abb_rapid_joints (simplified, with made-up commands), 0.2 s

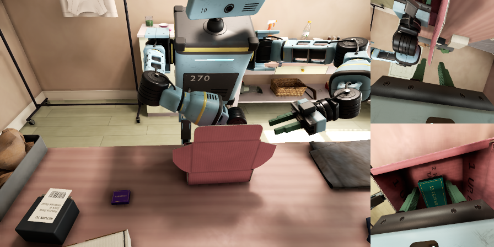R joints 115 4 -108 89 -90 71 -7, 453 40 37, 1 1 -100, 100 3 1, 66. L joints 135 50 -117 93 -6 49 95, 544 136 284, 2 -93 -37, 100 4 -4, 31. Torso joints 422. Base. Camera 1044 -178 687, -79 5 -61, 5 100 1
T_ROB_R: MoveAbsJ [114.5,4.3,-108.3,88.7,-90.5,71.2,-6.9], v10, fine, tool0;
T_ROB_R: g_MoveTo 66.2;
T_ROB_L: MoveAbsJ [134.8,50.4,-117.4,92.7,-6.3,49.0,95.1], v10, fine, tool0;
T_ROB_L: g_MoveTo 30.7;
Set_torso [421.8];
Set_base [0.0,0.0,0.0];

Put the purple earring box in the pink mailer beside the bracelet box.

T_ROB_R: MoveAbsJ [118.5,4.9,-107.2,90.6,-87.1,72.7,-6.7], v200, fine, tool0;
T_ROB_L: MoveAbsJ [135.2,50.5,-117.4,92.9,-6.4,49.0,95.3], v10, fine, tool0;
Set_torso [420.3];
Set_base [0.2,0.0,0.0];
